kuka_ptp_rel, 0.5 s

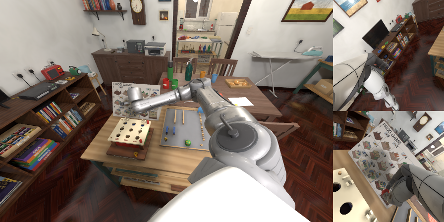R joints 57 58 -73 104 35 -82 94, 697 -325 179, -2 -10 -99, 87 -50 3, 3, tips 16 36 133, 17 63 135, 7 48 71, -11 36 71. L joints 119 129 -87 133 -86 84 -137, 353 419 492, -1 0 -100, -97 -26 1, 104, tips 9 10 133, 25 -112 135, 6 -113 135, -11 -113 131. Torso joints 794. Base. Head -42 42. Camera 116 -55 719, 55 -50 -67, -67 -74 0

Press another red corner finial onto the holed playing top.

R: PTP_REL {A1 5.37, A2 -11.57, A3 -3.12, A4 -10.37, A5 -0.36, A6 3.10, A7 -3.66}
R: GRIP(0.0)
L: PTP_REL {A1 0.07, A2 0.04, A3 0.13, A4 0.04, A5 0.09, A6 0.13, A7 0.02}
